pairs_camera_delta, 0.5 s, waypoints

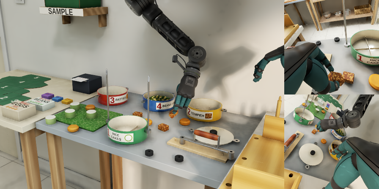R 430 -42 1012, 0 95 33, -72 -22 66, 96, tips 15 -12 123, 21 106 124, 4 106 125, -13 107 122. L 129 55 1206, -32 86 40, 12 -38 92, 13, tips 15 -27 124, 16 -68 125, 6 -43 69, -10 -41 61. Base. Camera 1294, 0 -95 -33

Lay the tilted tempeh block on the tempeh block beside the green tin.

R: position x=-1 y=+0 z=+0 rotation rx=+0.1 ry=+0.4 rz=+0.3 thumb thumb_x=+0 thumb_y=+0 thumb_z=+0 | L: position x=-23 y=+25 z=-20 rotation rx=+3.8 ry=+29.0 rz=+12.9 grip=-2 thumb thumb_x=+0 thumb_y=-1 thumb_z=-1 index index_x=-1 index_y=+1 index_z=+0 middle middle_x=+0 middle_y=+0 middle_z=+2 ring ring_x=+0 ring_y=+0 ring_z=+2 | base forward=+0 left=+0 turn_left=+0.0
